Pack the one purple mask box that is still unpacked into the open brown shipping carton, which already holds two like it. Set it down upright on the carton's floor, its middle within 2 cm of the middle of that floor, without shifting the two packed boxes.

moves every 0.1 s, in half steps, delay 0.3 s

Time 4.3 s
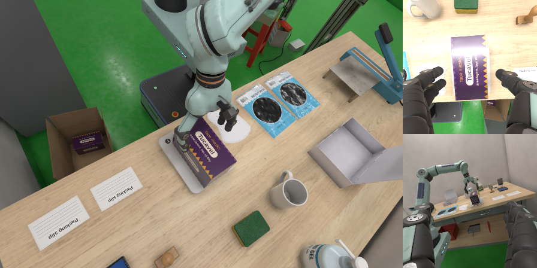C561 R411596441569507428432540439152t500408677i515590678m485590678e422550544 L526628317514597481419500441112t500568677i515433678m485434678e566548403

L503518497t500500501i500502500m500502500e510508492
L503508497t500494501i500506501m500506501
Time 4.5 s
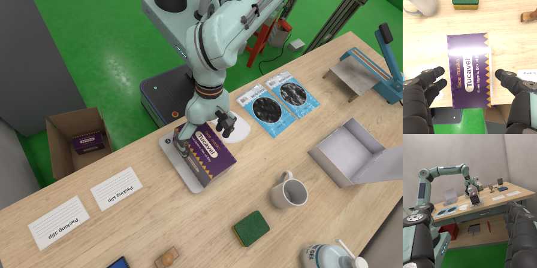C561 R411596441569507428432540439152t500408677i515590678m485590678e422550544 L526634316514597481419500441109t500567677i515436678m485436678e567550401

L500502500t500498500i500500501m500500501
Li500499500m500499500
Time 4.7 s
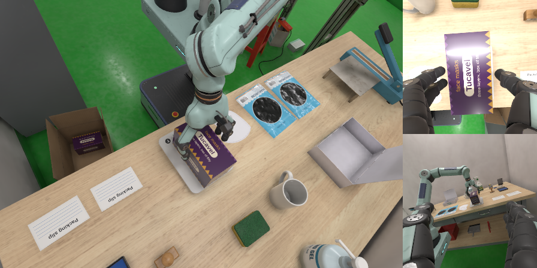C561 R411596441569507428432540439152t500408677i515590678m485590678e422550544 L527637316514597481419500441107t500567677i515437678m485437678e568551399

hold
Lt500500499i500500499m500501499
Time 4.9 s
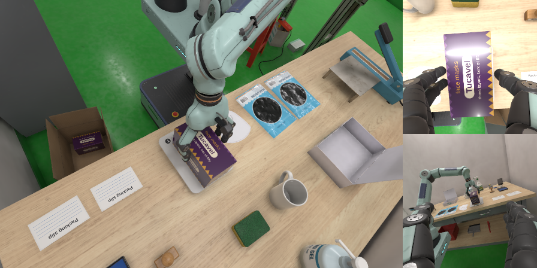C561 R411596441569507428432540439152t500408677i515590678m485590678e422550544 L527638315514597481419500441103t500564677i515439678m485439678e569551399

L503502501t500496500i500504500m500504500
L503504501t500495500i500505500m500505500
Lt500495500i500505500m500505500
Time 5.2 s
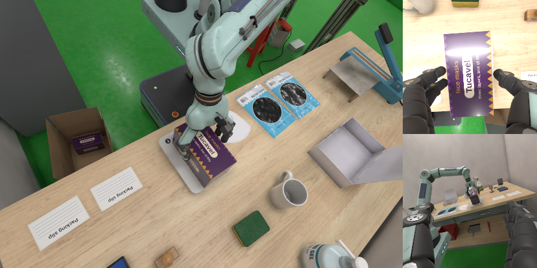C561 R411596441569507428432540439152t500408677i515590678m485590678e422550544 L527637315514597481419500441104t500564677i515438678m485438678e568551399

Li500505500m500505500
Li500505500m500505500
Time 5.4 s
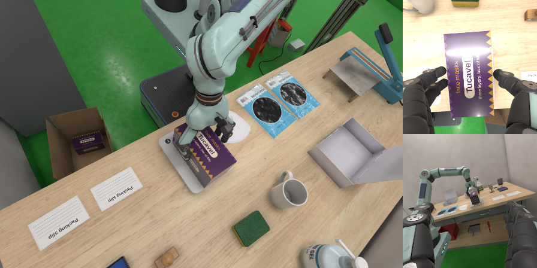C561 R411596441569507428432540439152t500408677i515590678m485590678e422550544 L527638316514597481419500441098t500561677i515440678m485441678e569551399

Lt500503500i500505500m500501500
L500492500t500499500i500502500m500502500
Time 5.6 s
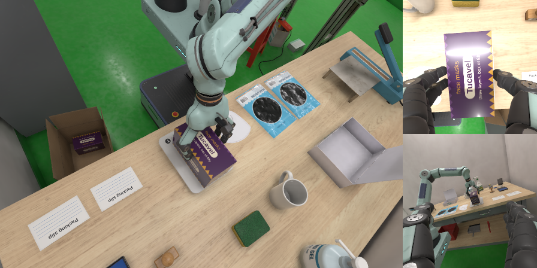C561 R411596441569507428432540439152t500408677i515590678m485590678e422550544 L527638316514597481419500441095t500560677i515443678m485443678e569551399

L500480500t500492500i500505500m500506500
L496460501t500485500i500508500m500511500
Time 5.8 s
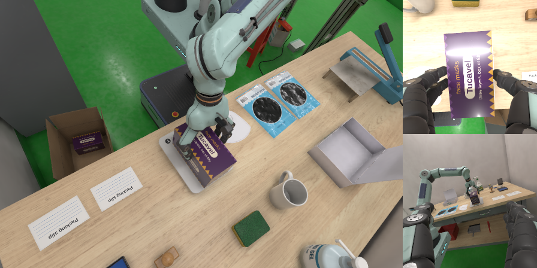C561 R411596441569507428432540439152t500408677i515590678m485590678e422550544 L527638316514597481419500441093t500560676i515444678m485444678e569551399

L489444506t500486500i500509500
L462442518t500485499i500512499m500513499
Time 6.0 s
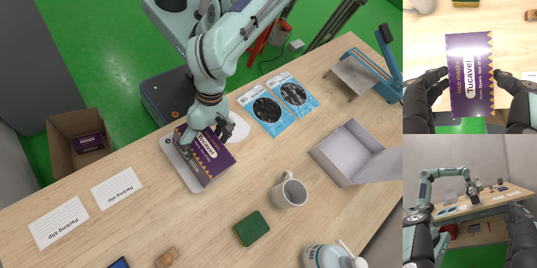C561 R411596441569507428432540439152t500408677i515590678m485590678e422550544 L527636316514597481419500441092t500560677i515445678m485445678e568551400

L434452530500504500500t500485499m500515499
L412472540500510500500t500485499m500518499
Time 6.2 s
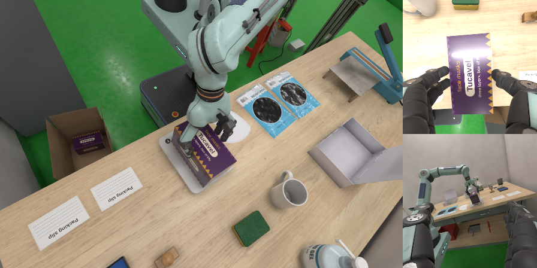C561 R411596441569507428432540439152t500408677i515590678m485590678e422550544 L527632316514597481419500441089t500557677i515447678m485445678e568550400

L406490545500516500500t500485499i500504500m500519498e481504490
L402498546500522500500
